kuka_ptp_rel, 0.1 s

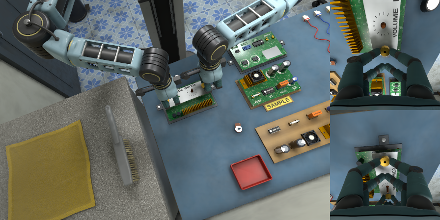R joints 87 28 -98 96 -92 76 64, 464 -56 52, 0 8 -100, -100 -7 0, 15, tips 19 -15 130, 19 16 131, -19 6 127, -19 -6 127. L joints 70 30 -79 102 -108 98 -106, 442 91 52, -1 8 -100, -100 -8 0, 15, tips 18 15 131, 19 -16 131, -19 -6 127, -19 6 127. Torso joints 713. Base. Camera 731 -40 660, -35 -7 -93, 19 97 -14

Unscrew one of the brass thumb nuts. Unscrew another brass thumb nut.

R: PTP_REL {A1 0.10, A2 0.01, A3 0.09, A4 0.08, A5 0.72, A6 0.93, A7 -12.05}
R: GRIP(0.0)
L: PTP_REL {A1 -1.51, A2 -0.35, A3 1.93, A4 0.02, A5 -0.20, A6 1.22, A7 11.72}
L: GRIP(0.2)
SET_torso({t1 -1.1})
